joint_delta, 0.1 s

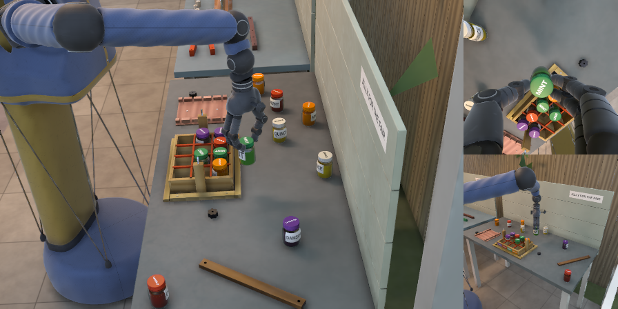R joints 113 41 -120 99 -73 14 -87, 798 -303 188, 1 -1 -100, -60 -80 0, 36, tips 0 -30 176, 15 28 178, -15 29 178. Torso joints 694. Base. Camera 1213 -1734 1185, -25 78 -58, 96 27 -6

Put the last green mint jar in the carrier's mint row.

R511528509580491490549486t500513496i500490497m500489497 B500500500
